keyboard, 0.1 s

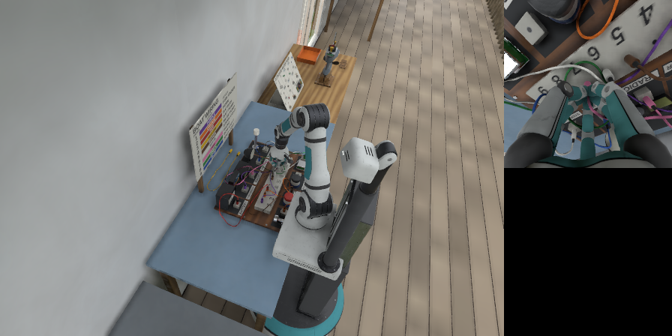R 198 1316 1173, -1 100 0, -93 -1 36, 1, tips 0 -8 144, 8 -3 145, 5 7 145, -5 7 145, -9 -3 145. Base. Camera 2196, 3 76 65, 100 -4 0

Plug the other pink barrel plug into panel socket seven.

> r4 w1 z36
